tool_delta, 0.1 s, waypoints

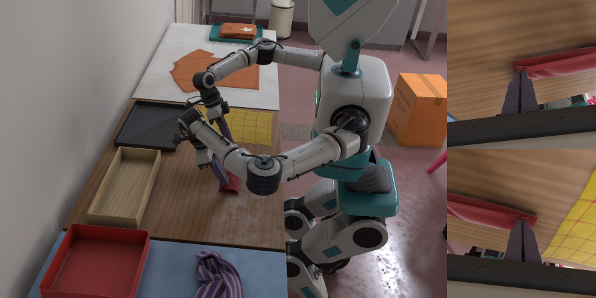R 72 916 1334, 41 90 -14, 10 11 99, 1. L 48 916 1122, 42 90 6, 10 -11 99, 1. Base. Camera 964, 3 58 82, 100 -5 0

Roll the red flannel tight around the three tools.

R502504511499501501510 L501495512501500500510 B500500500
